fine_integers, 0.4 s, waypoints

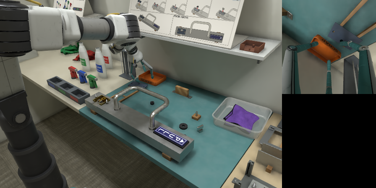R 751 55 57, 40 -1 -92, -13 99 -7, 88, tips 0 -50 200, 43 25 199, -43 25 199. Base. Camera -146 -763 672, 61 59 -52, 66 -75 -8
75062,5544,5662,-1946,27231,-597,8765,0,-5031,19962,4343,2517,19931,-4346,2506,19915,0,0,0

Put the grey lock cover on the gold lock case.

74957,5500,4757,-1947,27320,-602,8811,0,-5052,19963,4405,2499,19929,-4371,2520,19899,-7,8,-2
